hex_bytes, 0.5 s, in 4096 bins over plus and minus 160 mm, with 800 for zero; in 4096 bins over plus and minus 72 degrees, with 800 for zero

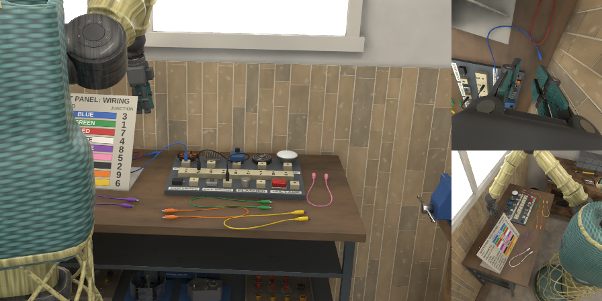R -266 571 1957, 13 99 8, 10 -9 99, 32. Base. Camera 775, 1 35 94, 100 -2 0

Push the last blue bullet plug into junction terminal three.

8B8898A077A95E9718B78800800800
